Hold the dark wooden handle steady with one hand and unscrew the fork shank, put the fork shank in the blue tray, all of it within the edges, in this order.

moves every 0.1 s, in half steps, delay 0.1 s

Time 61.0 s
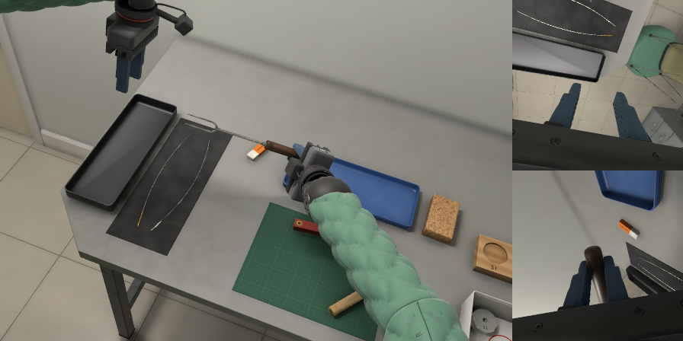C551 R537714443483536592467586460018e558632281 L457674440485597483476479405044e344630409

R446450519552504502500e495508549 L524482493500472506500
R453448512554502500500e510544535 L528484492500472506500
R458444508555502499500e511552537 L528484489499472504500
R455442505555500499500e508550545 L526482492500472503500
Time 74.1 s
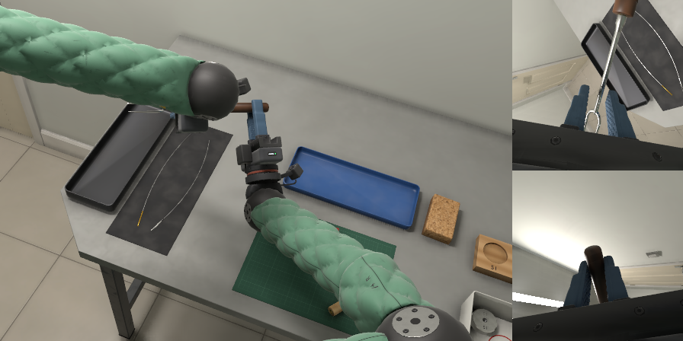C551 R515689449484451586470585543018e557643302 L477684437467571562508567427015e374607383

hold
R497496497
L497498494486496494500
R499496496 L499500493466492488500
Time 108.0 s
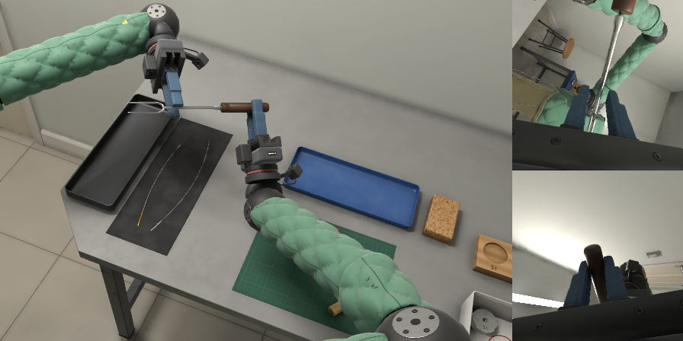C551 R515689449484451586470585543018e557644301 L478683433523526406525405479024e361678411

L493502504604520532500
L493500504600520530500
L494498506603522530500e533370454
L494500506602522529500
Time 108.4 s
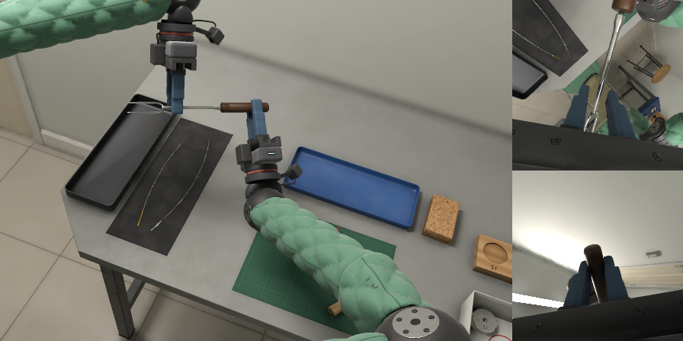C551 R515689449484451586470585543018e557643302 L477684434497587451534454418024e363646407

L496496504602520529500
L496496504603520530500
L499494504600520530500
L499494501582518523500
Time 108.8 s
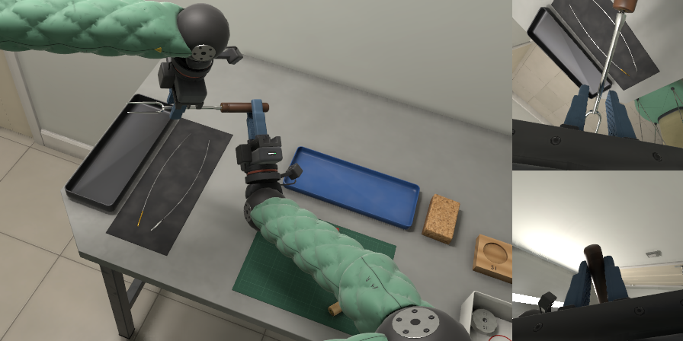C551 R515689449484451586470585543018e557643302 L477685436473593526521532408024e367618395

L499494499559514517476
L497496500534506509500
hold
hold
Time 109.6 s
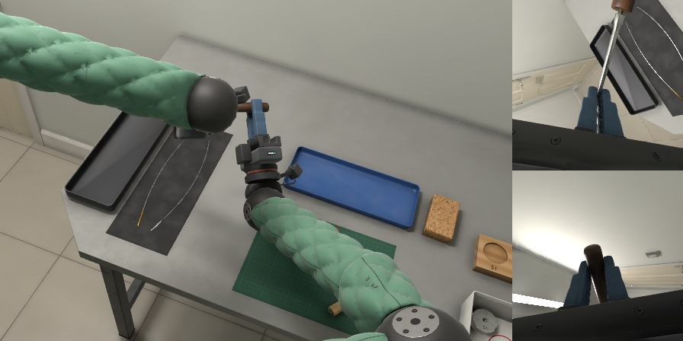C551 R515689449484451586470585543018e557643302 L477684436467570563507568427005e373607384

L499502496422484476500
L497502494412482474500
L499500493411480473500
L501500490412480474500
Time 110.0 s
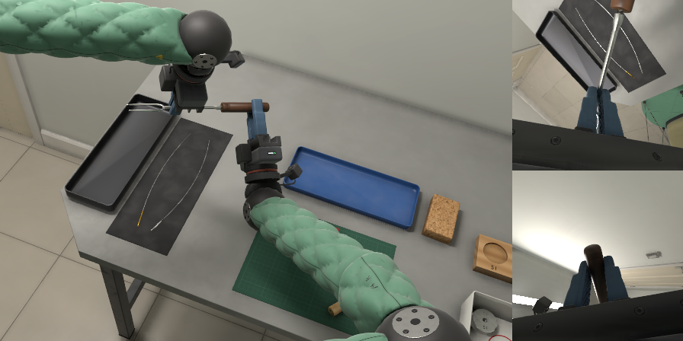C551 R515689449485452586470585542018e557643302 L477684435476596514524520405005e366623397

R499494493 L501496490410480474500
L501496490411482473500
L501496490411482473500
L500496492408480473500
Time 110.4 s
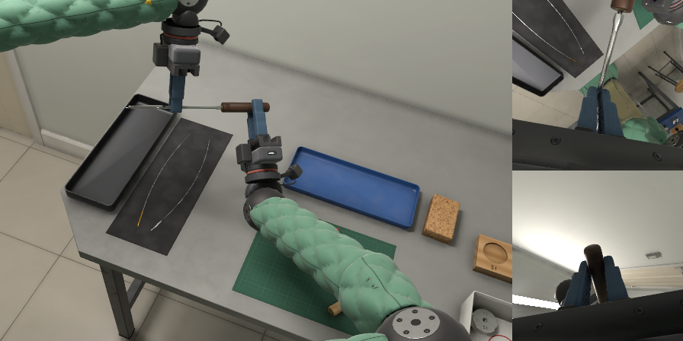C551 R516689449485452586470585542018e557643301 L478684434500582443534446423004e363653408

L501496493410482474500
L501494493410482474500e523632497
L501492493410482474500
R494494497 L500492494411482473500
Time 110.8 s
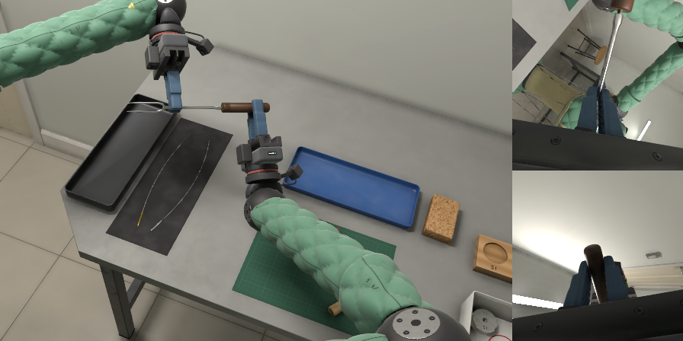C551 R516689449485452586470585542018e557644301 L478683433520535409527408471005e362674411

L501492496412482474500
L501494499425484478500
L501494499445490484519
L500494497469494491500
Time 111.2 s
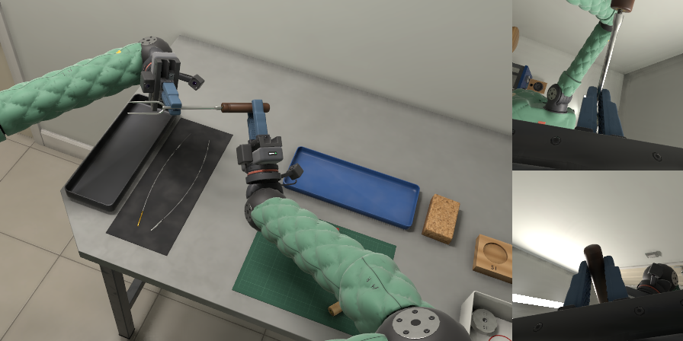C551 R516689449484452586470585543018e557644301 L478682433532473409509406532005e356704410

L500496497489498497500
hold
L499496496
hold
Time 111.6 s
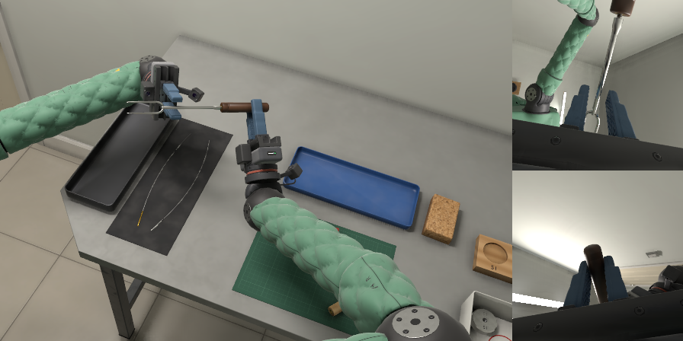C551 R515689449484451586470585543018e557643302 L478682434533459415505411545024e355711409

hold
L494496494520502506500
L493496493545508514500
L494494491571514520500
L496500493588518526500
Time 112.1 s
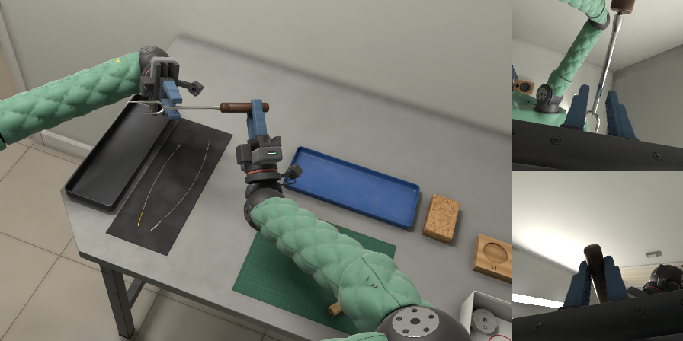C551 R515689449484451586470585543018e557644302 L478682433533474409510405530024e355703410

L494502494597520530500e562336486
L492502500600520530500e554340478
L493500501604522529500
L494502503603522530500
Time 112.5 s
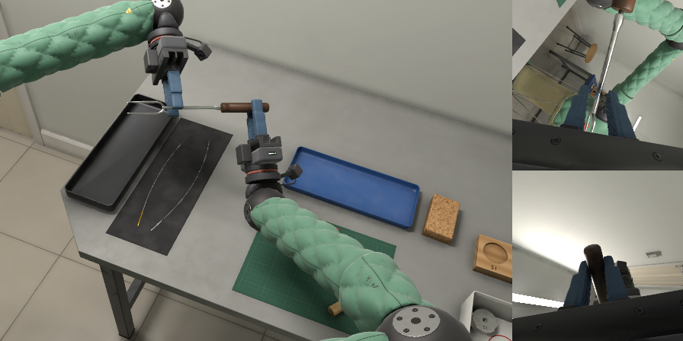C551 R515689449484451586470585543018e557644302 L478684433514554417531418452024e362661410

L496500504602520532500
L494498506603520530500
L494498506604522529500
L494496506604522529500
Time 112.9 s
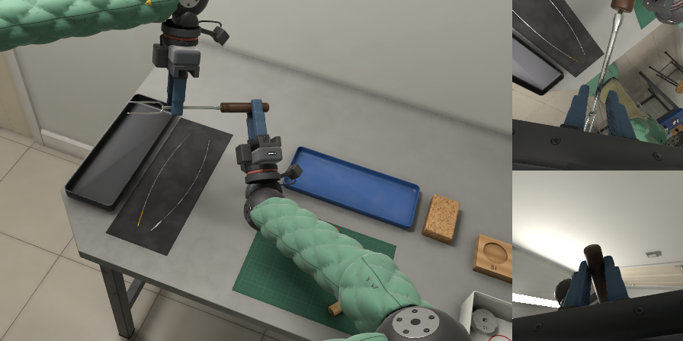C551 R515689449484451586470585543018e557644302 L477684434490594467533471410024e364639405

L496496504600520530500e550396428
L497496503600520530500
L499494501583518525500
L499496499562514517476
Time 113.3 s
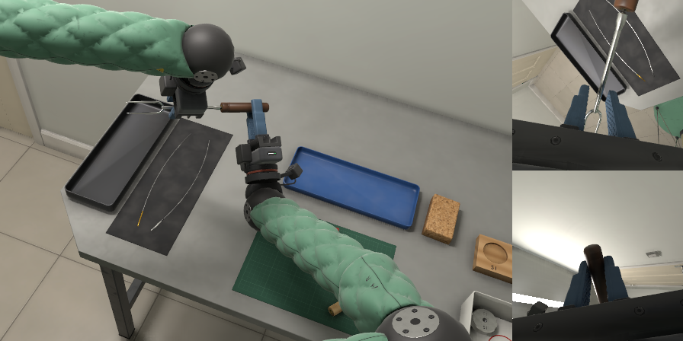C551 R515689449484451586470585543018e557643302 L476684436468581549513555418024e372609386

L497498500534506509500
L496498499511502503500
L496498499
hold
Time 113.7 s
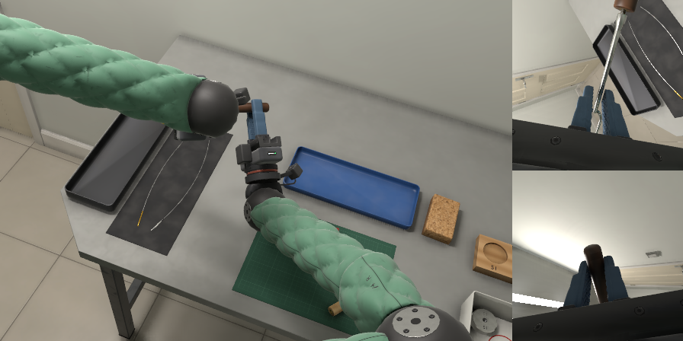C551 R515689449484451586470585543018e557643302 L476684436466566567506572431005e374606382

hold
L499496496499500499500
L499498496483496494500
L497500497465492487500
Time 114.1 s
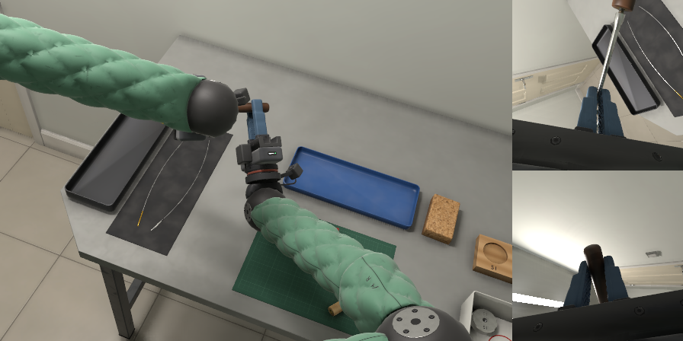C551 R515689449484451586470585543018e557643302 L477684436466567566506572430005e375606382

L497502497441488480500
L497502494422482476500
L499500493414480473500
L501500493411480473500
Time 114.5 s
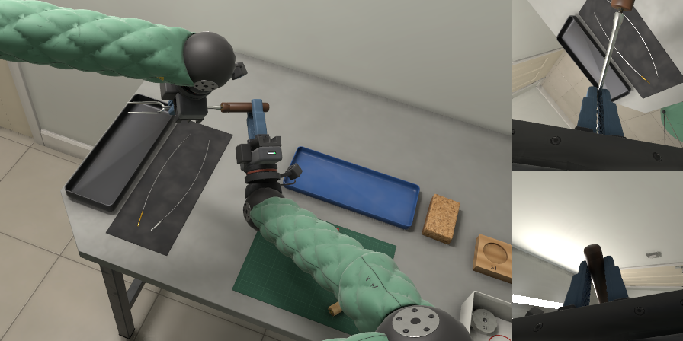C551 R515689449485452586470585543018e557643302 L477684435472591531519537409005e368616393

L503500492411482473500
L501498490411482473500
L501496490410480471500
L501496490408480473500
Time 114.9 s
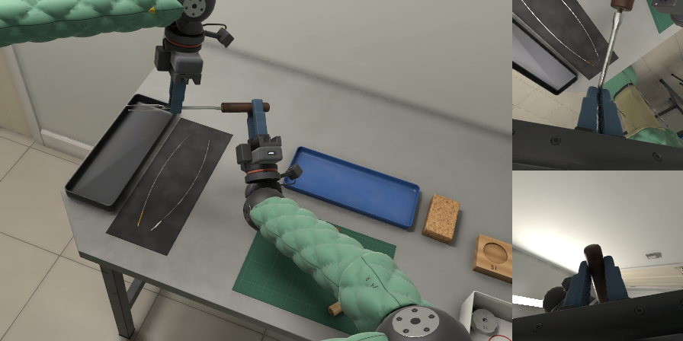C551 R516689449485452586470585542018e557643302 L477684434494590457534461414004e363646407

L500496492411482473500
L501494493410482471500
L501492493408482473500
L501492493410482474500
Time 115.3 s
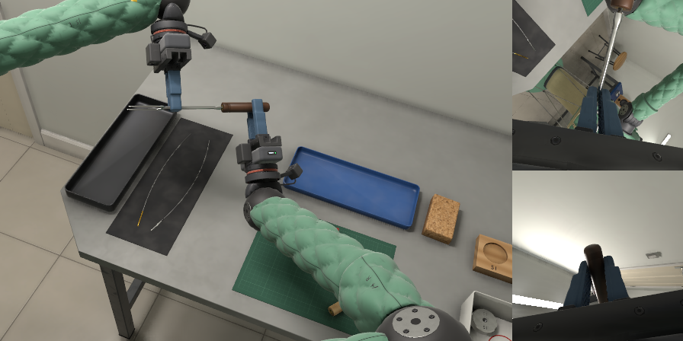C551 R516689449485452586470585542018e557643302 L478683433515551415531416455004e362667410

L503494494411482473500e503644489
L501492496412482474500
L500492497427486477500
L500494500444488483519
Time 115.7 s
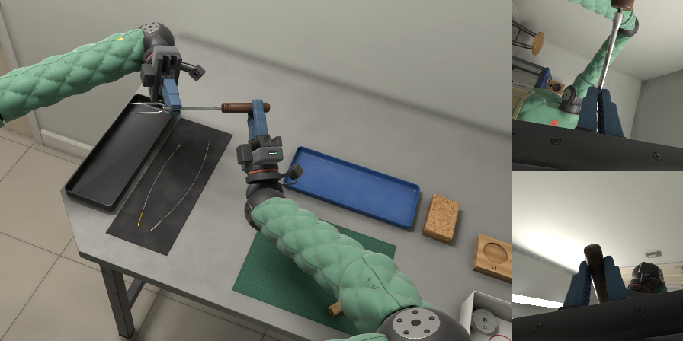C551 R516689449484452586470585542018e557644301 L478682433531486406514403519005e356697411

L501494499469494491500
L500494497489498497500
hold
hold
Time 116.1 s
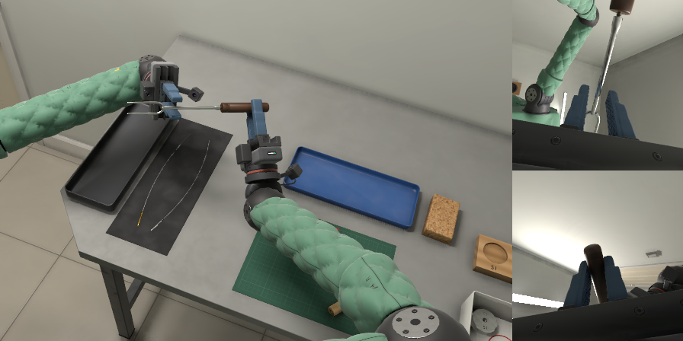C551 R515689449484451586470585543018e557644301 L479682433533460415505411544024e354711409

L496498496517504506500
L494500494541508513500
L494498491568512520500
L494502494586518525500
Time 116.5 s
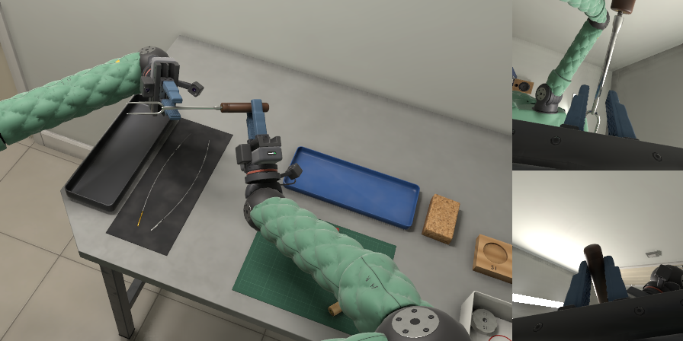C551 R515689449484451586470585543018e557644302 L478682433533474409510406531024e355704410

L493500496597520527500e568332486
Re493500524 L494502497600520530500e558338479
L493500501604520532500
L493504501604522532500
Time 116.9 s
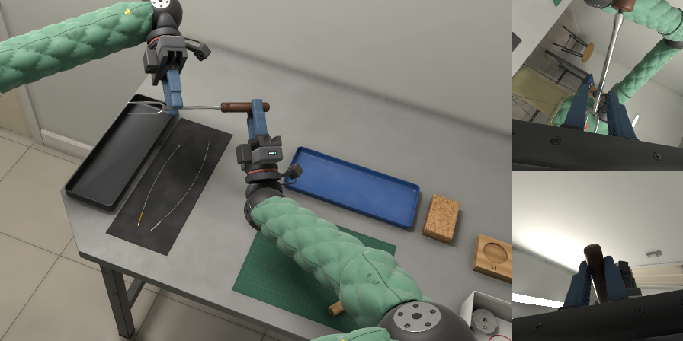C551 R515689449484451586470585543018e557642302 L478683433518542411529411464024e361670411

L494496506602522529500
L494500506602520529500
L494498506600520530500
L496496504600520530500
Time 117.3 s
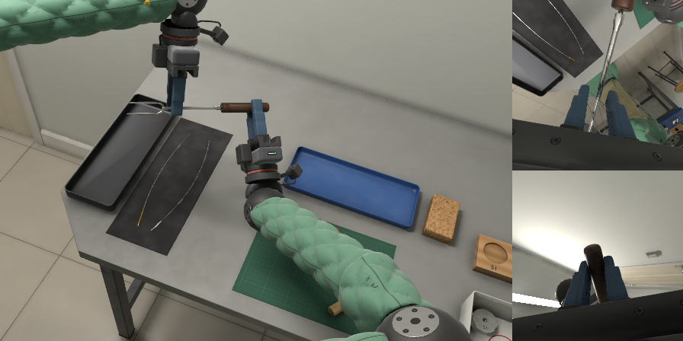C551 R515689449484451586470585543018e557643302 L477684434488596475532480407024e364632402

L497496503603522530500
L496496504602522529500e560406421
L497494503585518523500
L499494501562512517476
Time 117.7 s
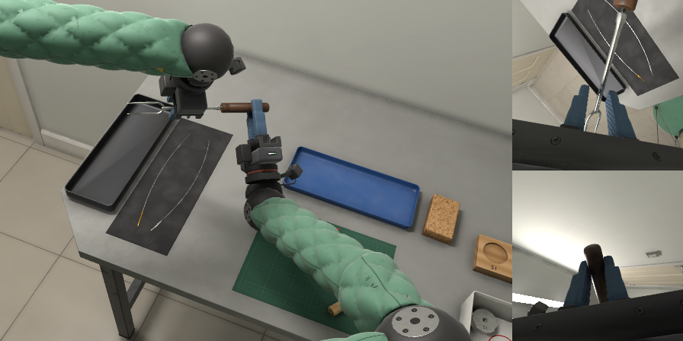C551 R515689449484451586470585543018e557643302 L476684436470586541516547413024e369613391

L499498499535506510500
hold
L496498499503500500500
L496498499500500500500
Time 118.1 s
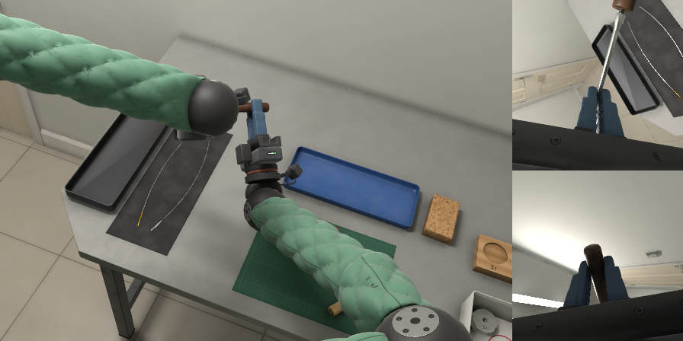C551 R515689449484451586470585543018e557643303 L477684436466567566506572431005e375606382

L497498494486498494500
L497498494466492488500
L496500496444488483500
L497502494424484477500
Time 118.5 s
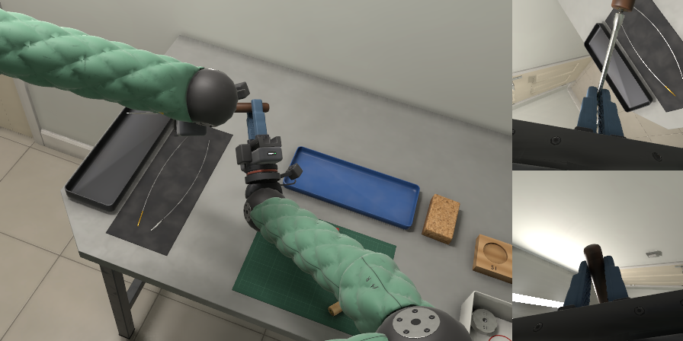C551 R515689449485451586470585543018e557643302 L477684435468579553512558420005e370612389

L499502496414480473500
L499500493408480473500
L501500490410480474500
L501498490412482474500
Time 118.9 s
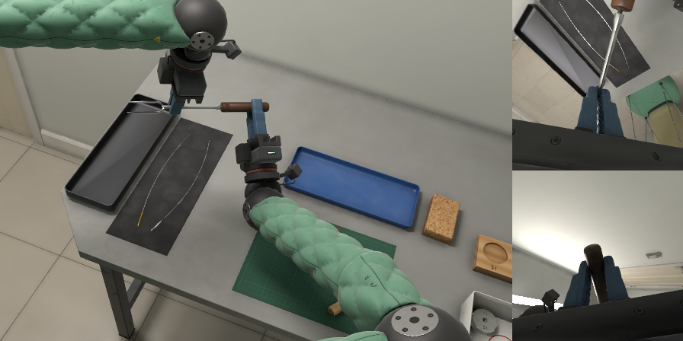C551 R515689449485452586470585542018e557643302 L477684435480598498528504404005e365627400

L500496489411482473500
L501496490411480473500
L500496492411482473500
L500494492408482473500
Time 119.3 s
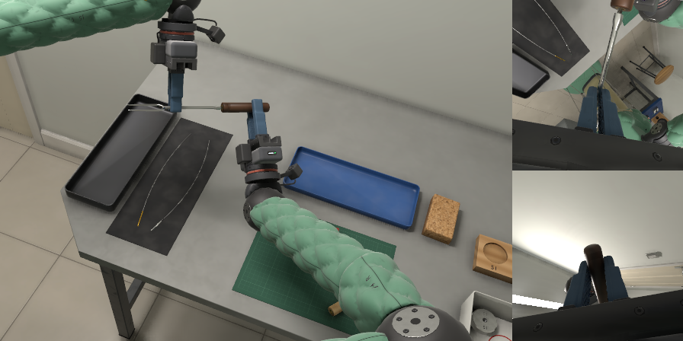C551 R516689449485452586470585542018e557643302 L478684433506572431534434433004e363659409

L501494493410482474500
L501494493407482471500e513642496
L503492494408482473500
L501490496410482474500
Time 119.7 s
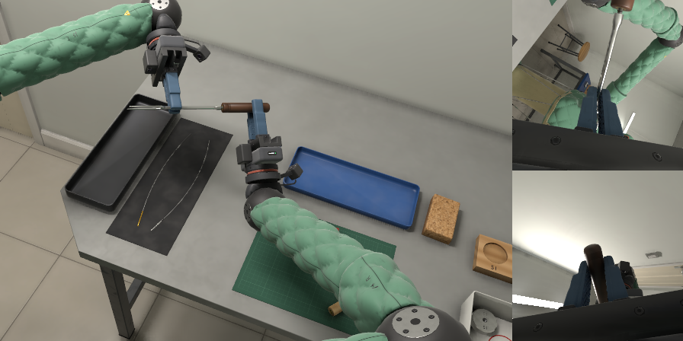C551 R516689449485452586470585542018e557643301 L478683433524521405524404485005e360680412

L499492499424484477500
L499494501444488483519
L500494500465492490500
hold
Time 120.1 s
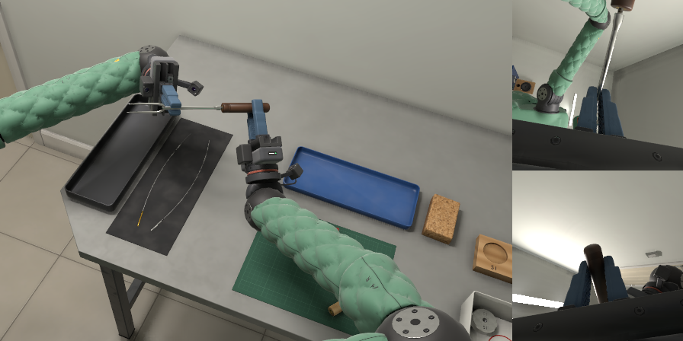C551 R516689449484452586470585543018e557643301 L478682433533465412507408539005e354707410

L497496497
hold
hold
hold
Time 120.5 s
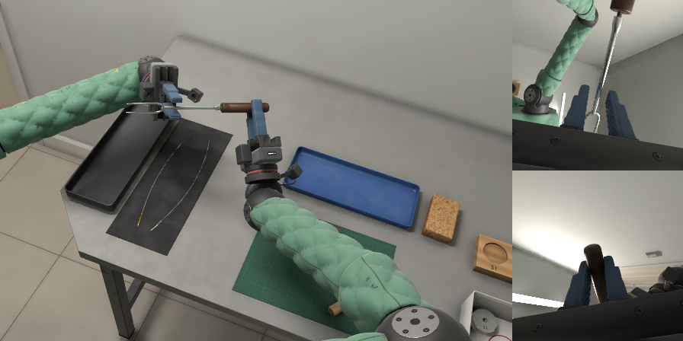C551 R515689449484451586470585543018e557643302 L478682433534459415505411545024e353711409

L496496496523506506500
L494498494547510513500
L496496493571514520500
L494502494588518526500
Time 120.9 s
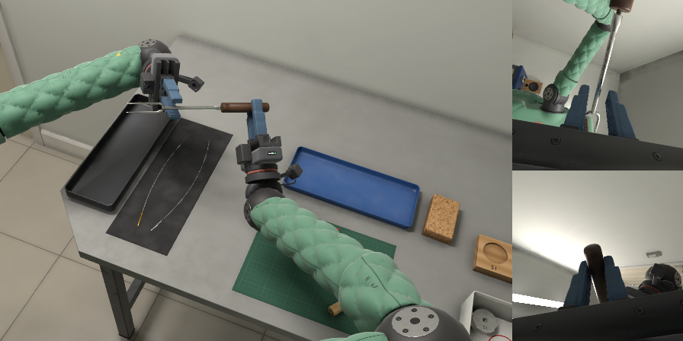C551 R515689449484451586470585543018e557643302 L478683433531489405515402516024e357696411

L493500496599520529500
L493502499602520532500
L493502501600520530500e550350471
L494500503602522529500
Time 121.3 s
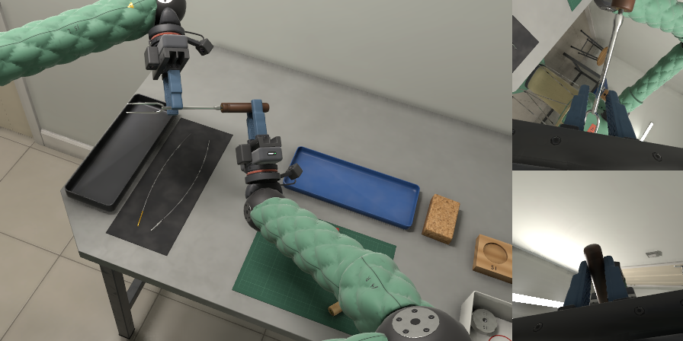C551 R515689449484451586470585543018e557643302 L478684433514553416531418453024e362670411

L493500504603522530500
L494500506602520529500
L494498506602520529500
L496496504603520530500
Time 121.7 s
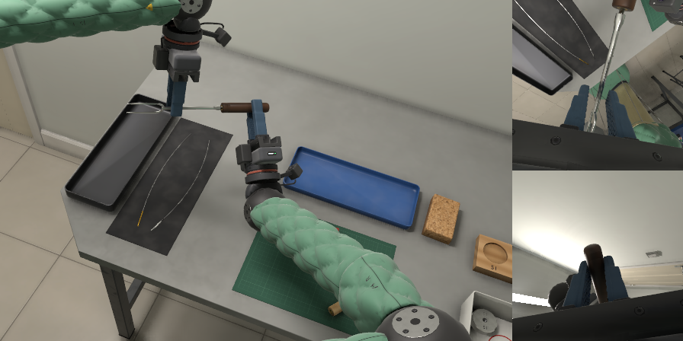C551 R515689449484451586470585543018e557643302 L477684435484598486530491405024e364631402

L497496503603522530500
L499494504602522529500
L499494501585518523500
L499496499562512517476
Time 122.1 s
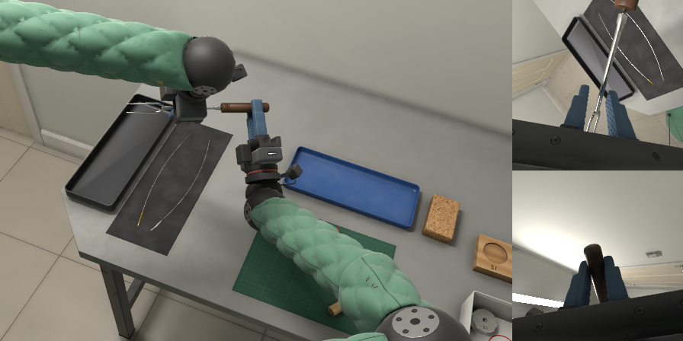C551 R515689449484451586470585543018e557643302 L476684436468577555511561421024e371609387

L497498500534506509500
hold
hold
R497496497501500499500
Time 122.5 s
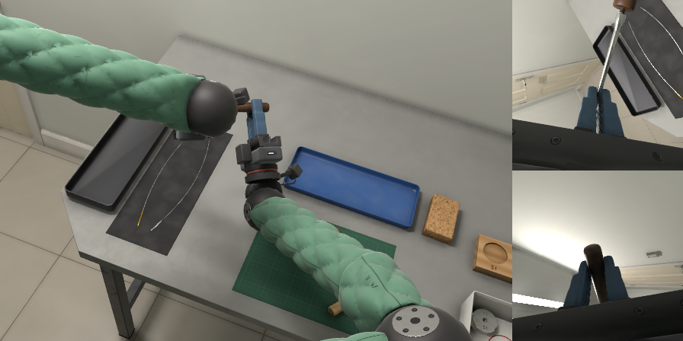C551 R515689449484451586470585543018e557643303 L476684437467566567506572431005e374606383

hold
L499496496499500499500
L499498496483496494500
L497498497463492488500
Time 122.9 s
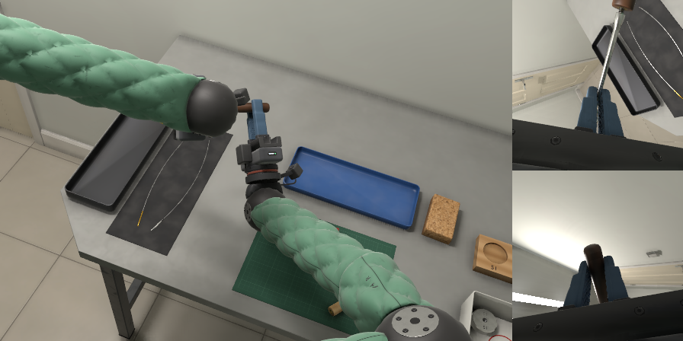C551 R516689449484451586470585543018e557643302 L477684436467570563507569428005e373607384

R496496499 L497500497439488481500
L497502494422484476500
L499502493414480473500
L500500492414480473500
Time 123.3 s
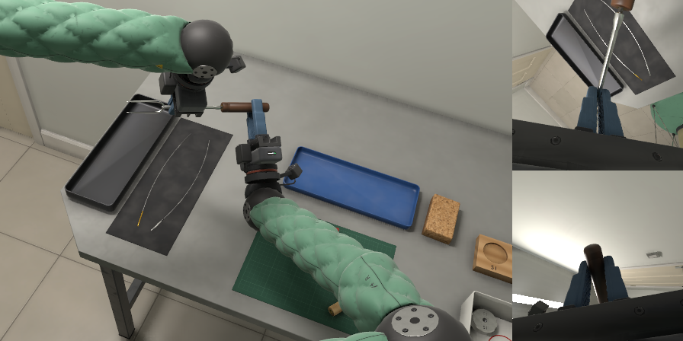C551 R515689449485451586470585543018e557643302 L477684435474594523521528407004e367617394

L501498490411482473500
L501496490412482474500
L501496490410482474500
L501496490408482473500
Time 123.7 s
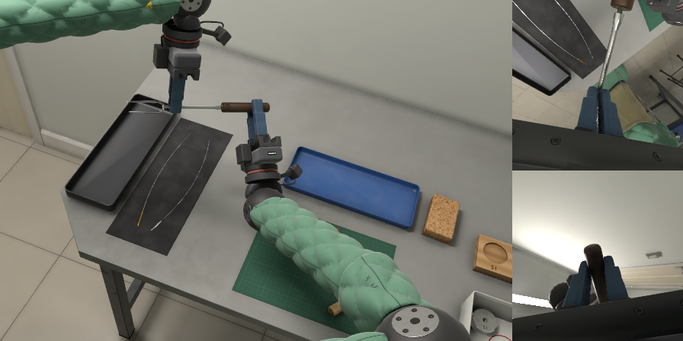C551 R516689449485451586470585543018e557643302 L477684434494590457533461414004e363640405

L501496493411482473500e531630509
L501494493410482474500
L501492490410482474500
L501494493408482473500
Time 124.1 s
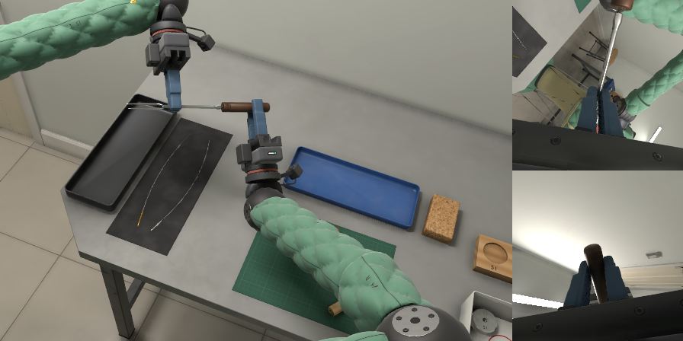C551 R516689449485451586470585543018e557643302 L478683433517544412529412462005e363665410

L501492496408482473500
L501492496411482473500
L500492497425484478500e496626482
L499492499445490484519
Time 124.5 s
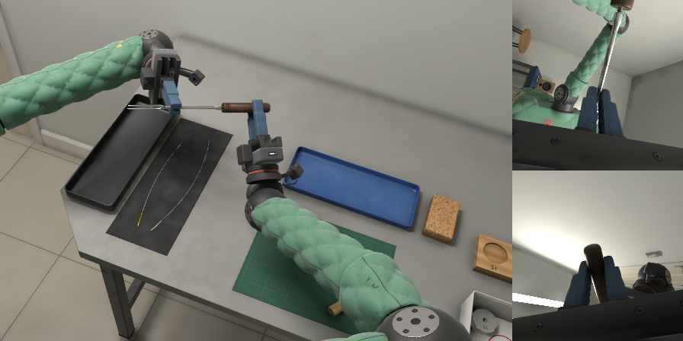C551 R516689449484451586470585543018e557643301 L478682433532473409510406532005e355703410

L500494497469494491500
hold
hold
L497496497
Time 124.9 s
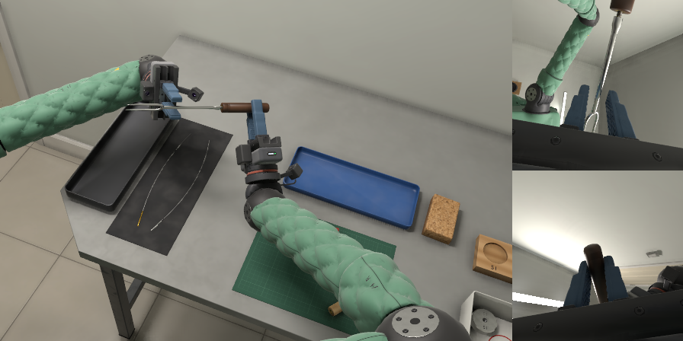C551 R515689449484451586470585543018e557643302 L478682433533460415505410544024e354710409

L496496496517504506500
L494498494540508512500
L494498491566512519500
L494502491588518526500
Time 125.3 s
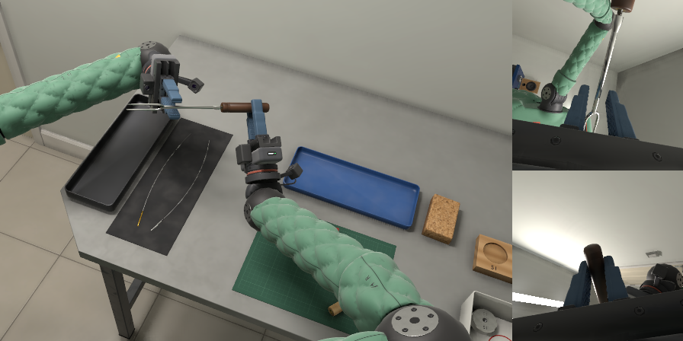C551 R515689449484451586470585543018e557643302 L478683433532479408512404526024e355703411

L494500497599520529500
L493502499603520530500
L493502501603520530500
L494500503603522530500e543356463
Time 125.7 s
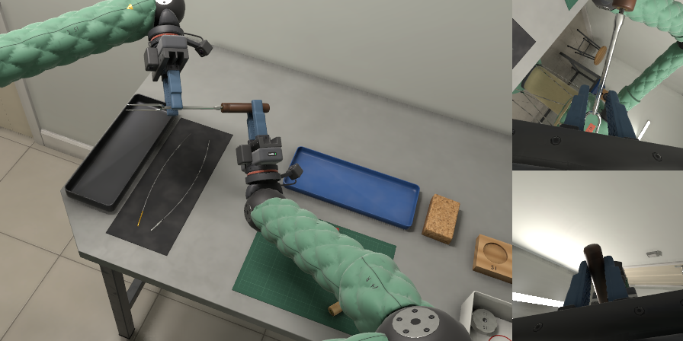C551 R515689449484451586470585543018e557643302 L477684433511560421532422446024e362662410

L494500503603522530500
L494498506602520529500
L494498506603520530500
L494498506603520530500
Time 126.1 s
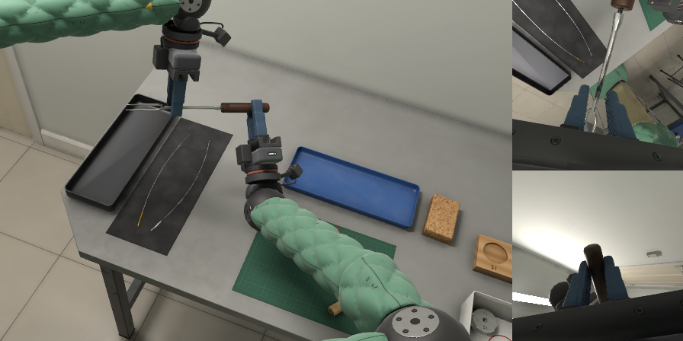C551 R515689449484451586470585543018e557643302 L477684434488596474532479407024e363639405

L496496504603522530500
L499494504602522529500
L499494501585518523500
L499496499564514519476e557460441
